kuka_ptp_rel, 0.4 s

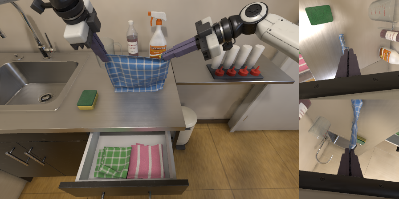R joints 84 37 -74 69 128 -62 -78, 613 -61 1123, 16 85 -51, -95 0 -31, 2. L joints 109 36 -96 85 92 -76 -42, 610 164 1118, 40 -13 -91, 91 0 40, 2. Torso joints 400. Base. Head 0 46. Camera 150 0 1371, 70 0 -72, 0 -100 0

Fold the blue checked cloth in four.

R: PTP_REL {A1 -2.33, A2 3.85, A3 -0.06, A4 7.22, A5 -0.53, A6 2.22, A7 3.46}
R: GRIP(0.0)
L: PTP_REL {A1 -0.70, A2 1.79, A3 0.03, A4 4.41, A5 0.68, A6 -1.29, A7 2.73}
L: GRIP(0.0)
